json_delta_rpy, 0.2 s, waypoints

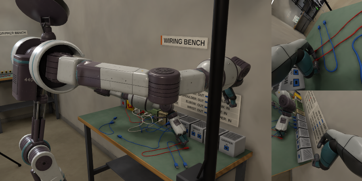R 763 -584 305, 15 -13 -98, 63 77 0, 14, tips 24 34 133, 26 83 136, 9 55 93. L 679 -334 7, 27 -10 -96, 27 96 -2, 0, tips 24 -44 132, 27 -71 134, 9 -54 87. Base. Camera -370 -1276 739, 58 77 -27, 80 -60 -2

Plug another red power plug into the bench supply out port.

{"right": {"position": {"x": -0.3, "y": -0.1, "z": -0.3}, "thumb": {"thumb_x": 0.0, "thumb_y": -0.7, "thumb_z": 0.0}, "index": {"index_x": -0.7, "index_y": -0.7, "index_z": -0.1}, "middle": {"middle_x": 0.0, "middle_y": 0.0, "middle_z": 0.1}}, "left": {"position": {"x": 0.0, "y": 0.0, "z": 13.0}, "thumb": {"thumb_x": 1.0, "thumb_y": -3.0, "thumb_z": -1.0}, "index": {"index_x": 1.0, "index_y": 4.0, "index_z": -1.1}, "middle": {"middle_x": 0.0, "middle_y": 0.0, "middle_z": -4.0}}, "base": {"forward": 0.1, "left": 0.0, "turn_left": 0.0}}
